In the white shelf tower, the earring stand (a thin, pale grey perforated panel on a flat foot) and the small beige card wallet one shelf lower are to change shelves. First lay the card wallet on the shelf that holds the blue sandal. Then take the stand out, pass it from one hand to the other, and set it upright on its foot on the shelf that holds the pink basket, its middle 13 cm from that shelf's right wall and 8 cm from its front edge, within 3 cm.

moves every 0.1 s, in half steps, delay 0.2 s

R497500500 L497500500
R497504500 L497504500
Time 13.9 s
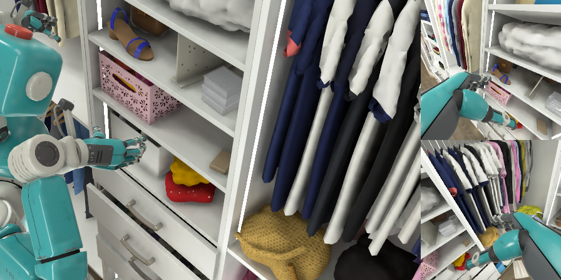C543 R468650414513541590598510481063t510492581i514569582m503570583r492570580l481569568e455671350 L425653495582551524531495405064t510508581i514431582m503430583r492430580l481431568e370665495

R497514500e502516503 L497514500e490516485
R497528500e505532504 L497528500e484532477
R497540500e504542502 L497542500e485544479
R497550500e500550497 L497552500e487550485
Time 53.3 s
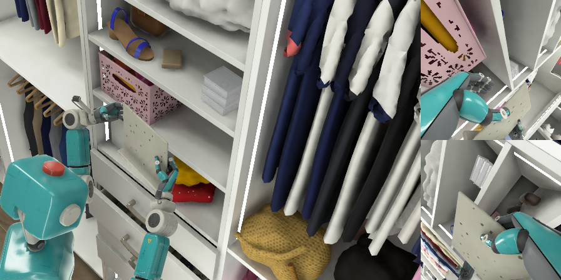C543 R480739491442459570580485558000t511528581i514539581m503537579r492547580l481549572e469782413 L450740533549456424421515441040t510494582i514444583m503444583r491444581l482442572e421795510

R499498496503504500500
R502498493506510501500
R505500493510518500500
R509500495510524500500
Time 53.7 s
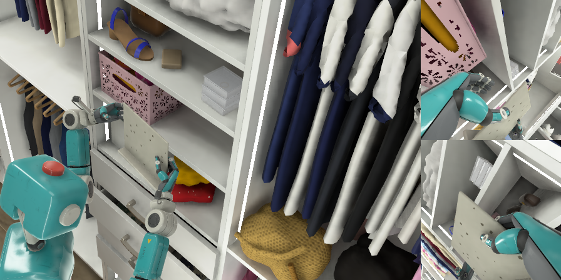C543 R481739492443458571581484556000t511528581i514539581m503537579r492547580l481549572e468783413 L450740533549456424421515441040t510494582i514444583m503444583r491444581l482442572e421795510

R509498495507528499500
R509498492507528499500
R512498490504530499500
R515498493503532500500e509460495
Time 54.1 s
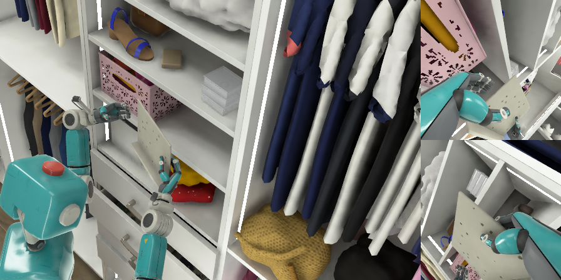C543 R484739492456455577590481540000t511528581i514539581m503537579r492547580l481549572e471779410 L450740533549456424421515441040t510494582i514444583m503444583r491444581l482442572e421795510

R513498494501532502500e506462501
R513498494500532500500e502468509
R516498495500530500500e499470511
R516496495501530502500e496472514
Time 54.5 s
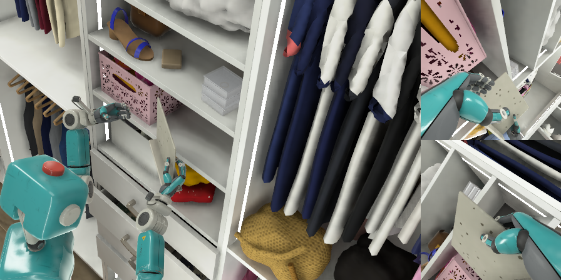C543 R488740491475453585596481518000t511528581i514539581m503537579r492547580l481549572e474771407 L450740533549456424421515441040t510494582i514444583m503444583r491444581l482442572e421795510

R517496496503532500500e492478522
R522498498502532499500e490488526
R532498498500530500500
R543496499500528500500
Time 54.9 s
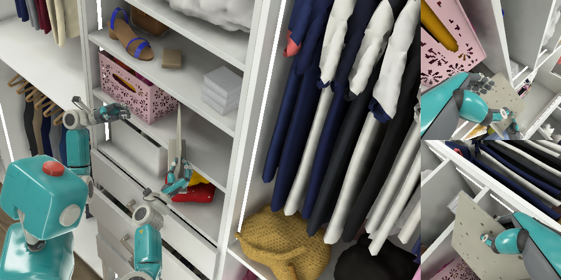C543 R494740491495453588598481495000t511528581i514539581m503537579r492547580l481549572e473765409 L450740533549456424421515441040t510494582i514444583m503444583r491444581l482442572e421795510

R555496501502520499500
R561498505502510499500
R545504502
R523506499
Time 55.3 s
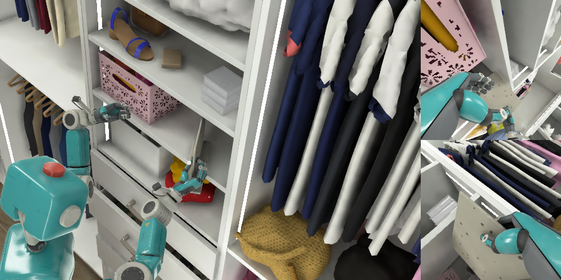C543 R505740492510454588596480479000t511528581i514539581m503537579r492547580l481549572e471764415 L450740533549456424421515441040t510494582i514444583m503444583r491444581l482442572e421795511

R507508496501500502500
R499508496
R496506495
hold
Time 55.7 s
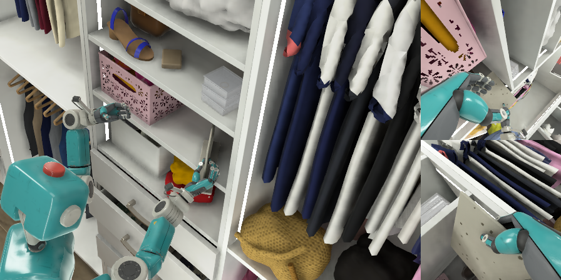C543 R511741493511454588596481478000t511528581i514539581m503537579r492547580l481549572e469764419 L450740533549456424421515441040t510494582i514444583m503444583r491444581l482442572e421795510

R493500495
hold
hold
hold
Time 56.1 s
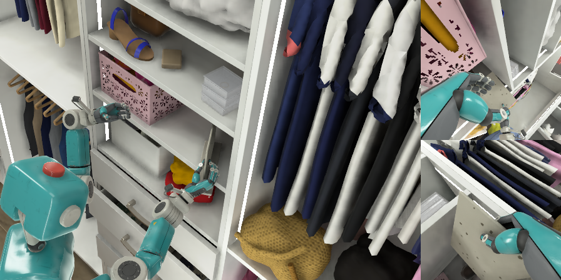C543 R510742493511453588596481478000t511528581i514539581m503537579r492547580l481549572e468765419 L450740533549456424421515441040t510494582i514444583m503444583r491444581l482442572e421795510

R496498493t501510496i500496499m500496498
R495498491t499500500i500499500m500499500
Rt500498500i500502500m500502500r500502500l500502500
R494498489t500496500i500504500m500504500r500505500l500505500
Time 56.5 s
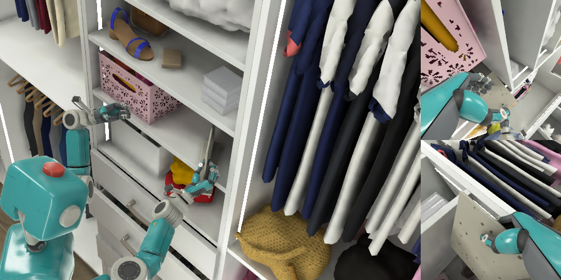C543 R510742493511453588596481478001t511528581i514540582m503537579r492547580l481549572e468765419 L450740533549456424421515441040t510494582i514444583m503444583r491444581l482442572e421795510

R492498478t500486500i500512500m500512501r500510500l500509500
R491498464t499473500i500523501m500524503r500520500l499516496
R488498448t499470500i500524501m500522504r500516500l500513496
R486500439500498500500m499518501r500511499l501509496
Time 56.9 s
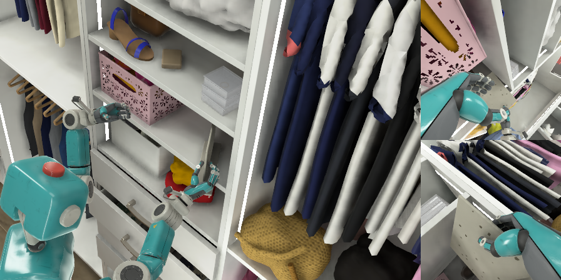C543 R510742490511453588596481478017t511519582i514547582m503545580r492554581l481556573e470765416 L450740533548456424421515441040t510494582i514444583m503444583r491444581l482442572e421795510

R484502451494492502500i500508499m499511500r500505499l501505498
R483506470488488504500
R483508483485486507500
R486508489485484510500t500499500
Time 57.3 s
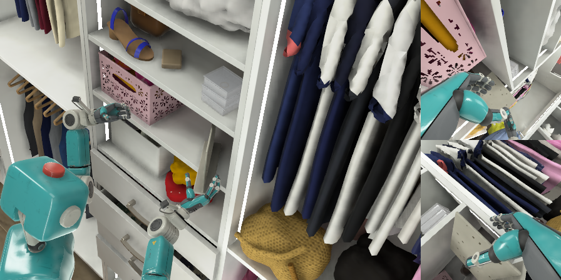C543 R508743480509456589597482482063t510493582i514569582m503568583r492569580l482568568e475765403 L450740533549456424421515441040t510494582i514444583m503444583r491444581l482442572e421795510

R487508490485484507500
R486508489485484507500
R486508489485486507500
R487508490485486507500
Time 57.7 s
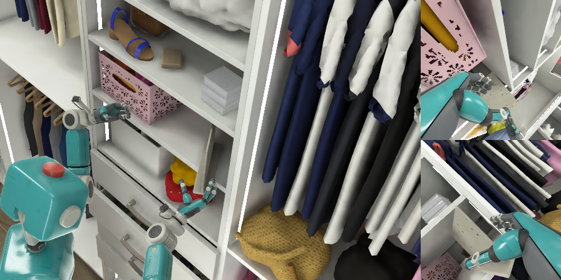C543 R505745478500467594599486495063t510492581i514569582m502570583r492570580l482568568e477763396 L450740533549456424421515441040t510494582i514444583m503444583r491444581l482442572e421795511

R485508491485484510500
R487508490485484510500
R487508490485484507500
R487506490485486507500
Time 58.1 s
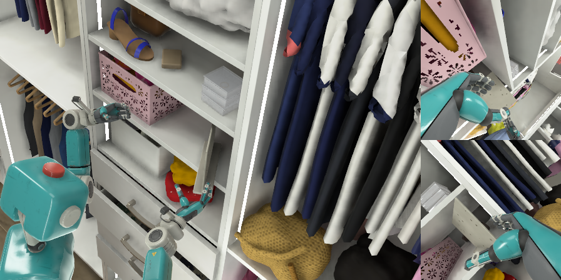C543 R502748477491477597599493507063t510492581i514569582m502570583r492570580l482568568e477759391 L450740533548456424421515441040t510494582i514444583m503444583r491444581l482442572e421795511

R488506492489488506500
R491502495493492504500
R495502497494496502500e498488501
R496500495e498486504
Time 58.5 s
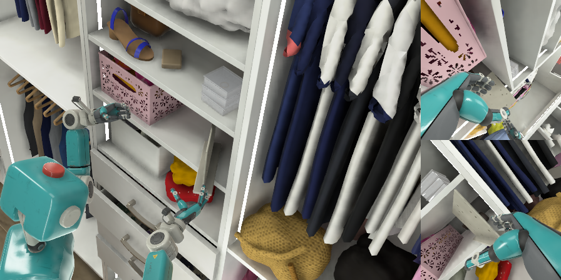C543 R500750476483486597599499517063t510492581i514569582m502570583r492570580l482568568e476755387 L450740533549456424421515441040t510494582i514444583m503444583r491444581l482442572e421795511

R496500495500498500500e500496503
hold
hold
hold
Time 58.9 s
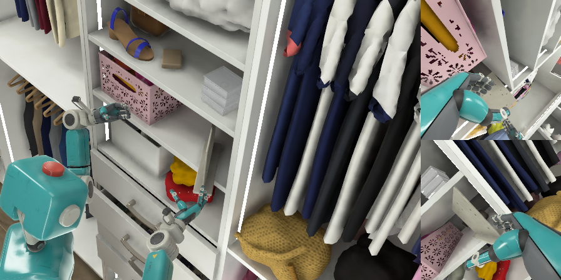C543 R500750475481488597598500519063t510492581i514569582m502570583r492570580l482568568e476753387 L450740533548456424421515441040t510494582i514444583m503444583r491444581l482442572e421795510

hold
R497498500
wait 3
R498498504500504500500
R499498514500510500500
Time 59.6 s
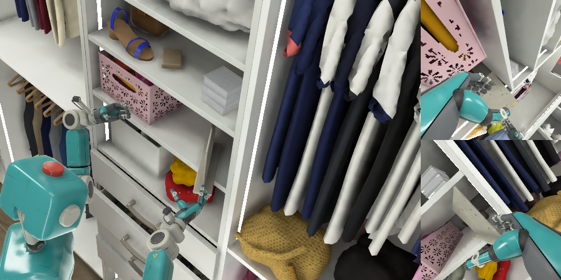C543 R500750476481488597598500519063t510492581i514569582m502570583r492570580l482568568e476753387 L450740533549456424421515441040t510494582i514444583m503444583r491444581l482442572e421795510

R499498521
R501500523500504500500
R503500526
R504498530
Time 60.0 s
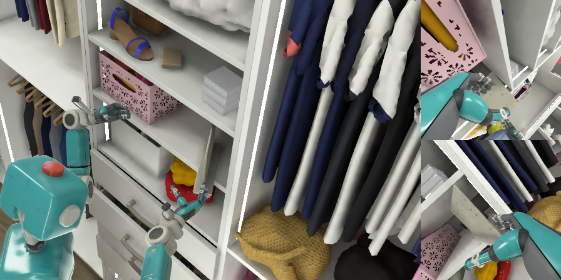C543 R500750479485488598599500515063t510492581i514569582m502570583r492570580l482568568e475751391 L450740533549456424421515441040t510494582i514444583m503444583r491444581l482442572e421795510

R503498536
R506498539
R506498539
R506498539
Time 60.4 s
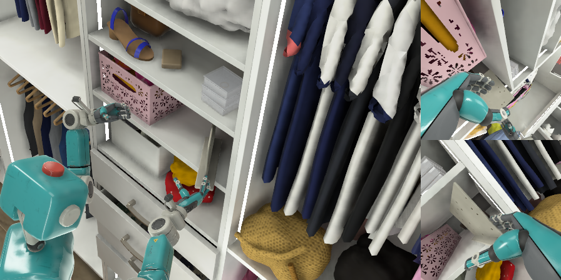C543 R502750486486488598599500514063t510492581i514569582m502570583r492570580l482568568e475752399 L450740533549456424421515441040t510494582i514444583m503444583r491444581l482442572e421795510

R506498539
R506498539
R505498535
R503498526
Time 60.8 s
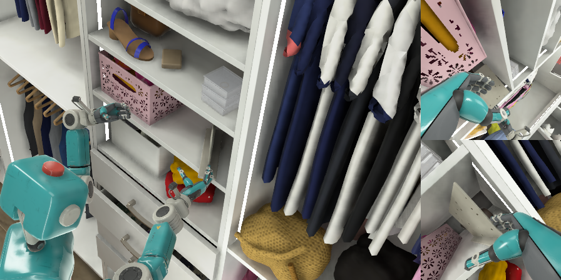C543 R504750495486488598599500514063t510492581i514569582m502570583r492570580l482568568e472754409 L450740533549456424421515441040t510494582i514444583m503444583r491444581l482442572e421795510

R496500501
R489498473
R474496449
R461498436
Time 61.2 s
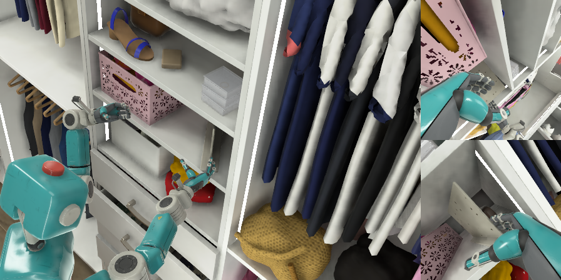C543 R505750501486488598599500514063t510492581i514569582m502570583r492570580l482568568e470756416 L450740533549456424421515441040t510494582i514444583m503444583r491444581l482442572e421795510

R449500431e517482429
R445500436e511486434
R456498453e505488455
R470498470e501492476
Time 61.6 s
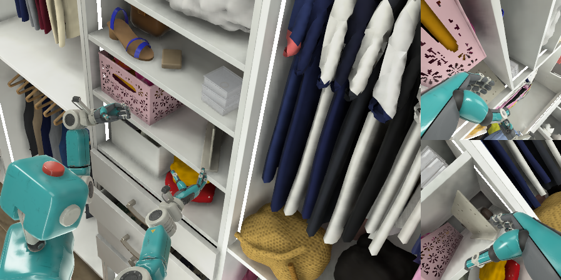C543 R498750489487488598599500514063t510492581i514569582m502570583r492570580l482568568e474751401 L450740533549457424421515441040t510494582i514444583m503444583r491444581l482442572e421795510

R483500483e501500489
R491498492
R495498494
hold
